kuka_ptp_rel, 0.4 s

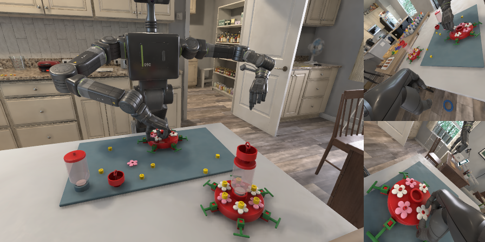R joints 69 36 -89 92 99 -51 -49, 425 -58 47, 0 0 -100, -7 100 0, 17, tips 17 24 106, 17 67 107, 6 44 68, -10 41 61, -22 40 55. L joints 36 85 -41 100 108 -55 -40, 413 414 164, 0 -1 -100, -70 71 -1, 16, tips 15 -25 125, 15 -69 125, 6 -43 74, -10 -41 65, -22 -39 60. Torso joints 330. Base. Camera 1160 -195 462, -87 29 -39, 31 95 2

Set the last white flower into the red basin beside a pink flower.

R: GRIP(13.6)
R: SET_thumb({thumb_x 0.7, thumb_y 2.4, thumb_z 0.6})
R: SET_index({index_x -0.2, index_y -1.6, index_z 0.8})
R: SET_ring({ring_x 0.0, ring_y 0.0, ring_z -1.1})
L: GRIP(16.1)
